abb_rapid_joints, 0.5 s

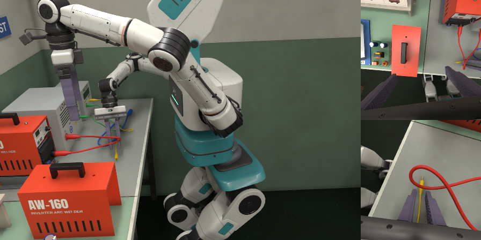R joints 91 57 -93 121 -80 63 -25, 392 -114 820, 2 45 -89, 100 -7 -1, 23. L joints 147 16 -130 59 -36 105 -149, 478 174 1146, 0 0 -100, 0 -100 0, 128. Torso joints 240. Base. Camera 372 995 1484, -21 -86 -46, -97 25 -4
T_ROB_R: MoveAbsJ [90.6,56.9,-93.2,120.8,-79.8,63.3,-24.7], vmax, fine, tool0;
T_ROB_R: g_MoveTo 23.2;
T_ROB_L: MoveAbsJ [146.9,15.6,-130.3,59.1,-35.6,105.0,-149.3], vmax, fine, tool0;
T_ROB_L: g_MoveTo 128.0;
Set_torso [240.1];
Set_base [0.0,0.0,0.0];

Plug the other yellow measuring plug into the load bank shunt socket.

T_ROB_R: MoveAbsJ [87.8,52.0,-94.8,119.8,-85.0,59.9,-20.5], vmax, fine, tool0;
T_ROB_L: MoveAbsJ [146.9,15.6,-130.3,59.1,-35.6,105.0,-149.4], vmax, fine, tool0;
